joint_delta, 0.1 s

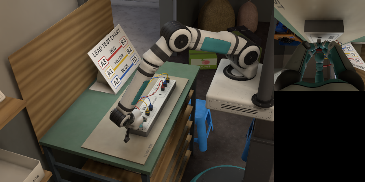R joints -44 58 87 147 -74 -61, 481 223 94, 0 -73 -68, 59 -55 59, 17, tips 0 -14 147, 14 -4 147, 10 11 150, 13 -17 93, -16 -7 151. Torso joints 810. Base. Camera -49 1282 1122, 36 -73 -58, -91 -40 -8

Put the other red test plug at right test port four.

R506506488510494505485t500500500i499501500m492493495r500500501l510506495
